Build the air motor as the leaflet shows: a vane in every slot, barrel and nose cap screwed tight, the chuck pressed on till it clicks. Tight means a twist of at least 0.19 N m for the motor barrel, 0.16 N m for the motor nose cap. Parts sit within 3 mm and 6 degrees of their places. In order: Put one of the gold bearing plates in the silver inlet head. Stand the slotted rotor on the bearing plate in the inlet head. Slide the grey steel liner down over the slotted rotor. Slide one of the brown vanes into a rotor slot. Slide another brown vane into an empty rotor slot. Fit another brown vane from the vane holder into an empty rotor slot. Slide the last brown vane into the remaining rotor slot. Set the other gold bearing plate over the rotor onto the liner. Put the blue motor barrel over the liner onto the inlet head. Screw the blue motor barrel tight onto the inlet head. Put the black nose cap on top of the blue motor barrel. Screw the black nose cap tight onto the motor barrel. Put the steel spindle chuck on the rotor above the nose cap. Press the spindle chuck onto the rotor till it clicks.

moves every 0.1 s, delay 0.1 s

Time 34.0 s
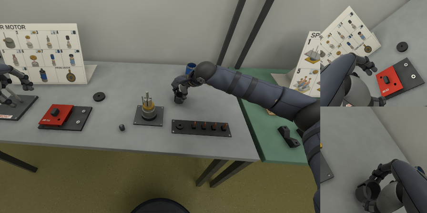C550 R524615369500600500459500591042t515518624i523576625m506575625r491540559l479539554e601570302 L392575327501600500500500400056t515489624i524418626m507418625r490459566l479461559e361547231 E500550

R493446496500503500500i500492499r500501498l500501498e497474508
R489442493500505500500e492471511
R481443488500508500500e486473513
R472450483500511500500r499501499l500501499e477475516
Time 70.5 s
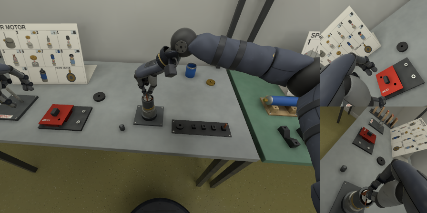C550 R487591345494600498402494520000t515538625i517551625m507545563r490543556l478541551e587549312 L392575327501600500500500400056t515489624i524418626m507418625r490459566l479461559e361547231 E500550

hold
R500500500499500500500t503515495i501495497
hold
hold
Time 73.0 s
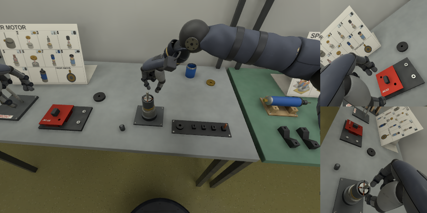C550 R498583343496600498417498556007t515531624i516562625m507543570r490540562l479539556e596539307 L392576327501600500500500400056t515489624i524418626m507418625r490459566l479461559e361546231 E500550

R537497492498542497500r500500502
R536499493499542496500m500500502r500500502l500500503
R536500493499542496500m499501502r500500502
R536500493500543496500r500500502
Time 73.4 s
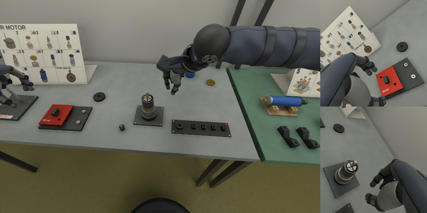C550 R513582340499600498466502594006t515532624i515562626m507543573r490540564l478539559e602531301 L392576327501600500500500400056t515489624i524418626m507418625r490459566l479461559e361547231 E500550

R537500492500543496500r500500502e497485497
R537500492500542496500e495485498
R537500492500542496500e494489500
R536501492500542496500e492491502
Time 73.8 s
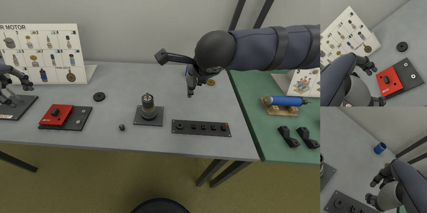C550 R529581337502600498528501596006t515532624i515562626m506544574r490540566l478539559e602525300 L392575327501600500500500400056t515489624i524418626m507418625r490459566l479461559e361547231 E500550

R536501492500542496500e490479498
R537501493501542496500e487465492
R537500492501542495500e484460489
R536501492501542496500e487471491
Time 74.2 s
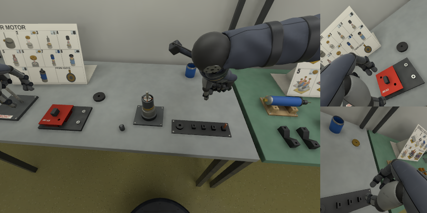C550 R545582333505600498578497562006t515532624i515562626m506544574r490540566l478539559e597513297 L392575327501600500500500400056t515489624i524418626m507418625r490459566l479461559e361547231 E500550

R536504492502542496500e491482494
R535513493502540496500e494492499
R533523494502537497500e498504504
R527534495502531498500e501516510
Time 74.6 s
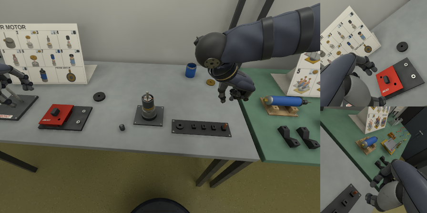C550 R560587330509600498599491508006t515532624i515562626m506544574r490540566l478539559e596510296 L392575327501600500500500400056t515489624i524418626m507418625r490459566l479461559e361547231 E500550

R520542495501523498500e502522513
R513544497501515498500e499524514
R508543498501510499500e497524514
R505539499500506500500e497522512
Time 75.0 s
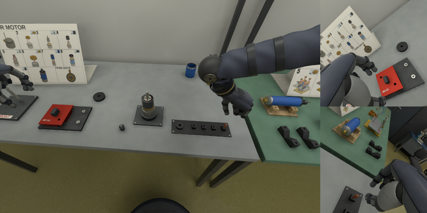C550 R567605329511599498598489482006t515532624i515562626m506544574r490540566l478539559e596520302 L392575327501600500500500400056t515489624i524418626m507418625r490459566l479461559e361547231 E500550

R502536499e483504511
R501529499500501500500e468485510
R500520500e466479507
R500511500e477488504
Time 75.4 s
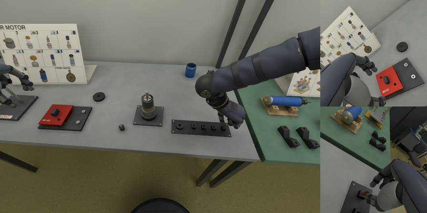C550 R568618328511599497597489479006t515532624i515562626m506544574r490540566l478539559e585518306 L392576327501600500500500400056t515489624i524418626m507418625r490459566l479461559e361547231 E500550

Re491496501
hold
hold
Ri500499500
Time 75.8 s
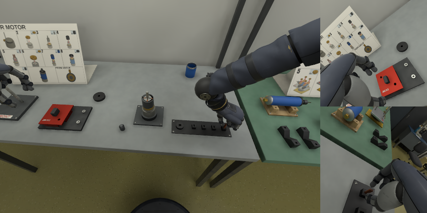C550 R568619328510599497597489479006t515532624i515562626m506544574r490540566l478539559e582516306 L392575327501600500500500400056t515489624i524418626m507418625r490459566l479461559e361547231 E500550

R499500500t500505500i501495500
hold
Ri500494500
Rt500504500i500495500
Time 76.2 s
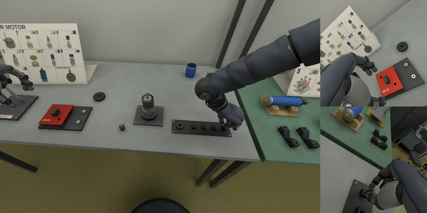C550 R568619328510599497597489479000t515536624i516557626m506544574r490540566l478539559e583516306 L392575327501600500500500400056t515489624i524418626m507418625r490459566l479461559e361547231 E500550

Rt500504500i500494500
Rt500504500
Rt500501499
Rt500505498i501493497m501500499r500500499
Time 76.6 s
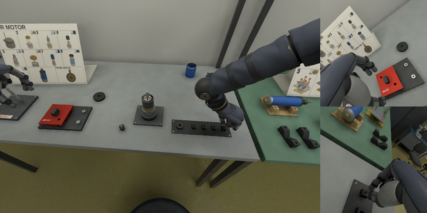C550 R568619329510599497597489479000t515538625i516554626m506544574r490540566l478539559e583516306 L392575327501600500500500400056t515489624i524418626m507418625r490459566l479461559e361547231 E500550

R500496500t501509497i502489496m501500497r500500497l501500497e505500498
R500489500t501512496i502489496e512501496
R499476500500499500500i502490496m500500497r500500497e520499491
R497462501500496500500t501512496i502489496m500500497r500500497l501500498e521491486
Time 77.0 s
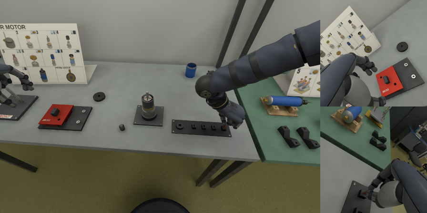C550 R567614328510599497597489480000t515539624i517552626m507544571r490540563l479539557e587516304 L392575327501600500500500400056t515489624i524418626m507418625r490459566l479461559e361547231 E500550

R490452504499487501500m500500497l501500498
R479448507498476502500m500500497r500500497l500500498
R470456509498467503500m500500497r500500497l500500498
R465469511498462503500
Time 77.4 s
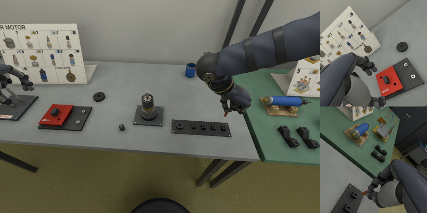C550 R559593331508600498599492512000t515539624i517553626m507544567r490540560l479539554e590507297 L392575327501600500500500400056t515489624i524418626m507418625r490459566l479461559e361547231 E500550

R464481512497459503500t502511496m500500497r500501497l500501498e496487493
R464488513498458503500e498491495
R464492512499458503500m500500497e503496496
R464492512499458504500m500501498r500501499l500501499e508500495
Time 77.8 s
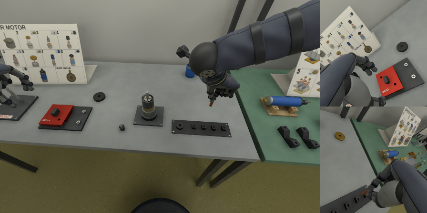C550 R544587337505600499574497567000t515540624i517553626m507544564r490541557l479540552e589503295 L392576327501600500500500400056t515489624i524418626m507418625r490459566l479461559e361546231 E500550

R464492512499458504500e510504496
R464492512500458503500e512506497
R464492512500458504500r499501499l500501499e513508498
R464492513500458504500e513510500
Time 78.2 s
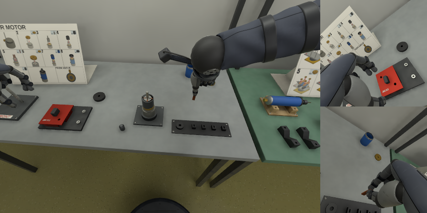C550 R528584342502600499520500598000t515540624i517553626m507545563r490542557l478541551e593505294 L392575327501600500500500400056t515489624i524418626m507418625r490459566l479461559e361547231 E500550

R464492513501458504500e511513503
R464493512501458504500e508515505
R464492512501458504500e504516508
R464492513502458504500
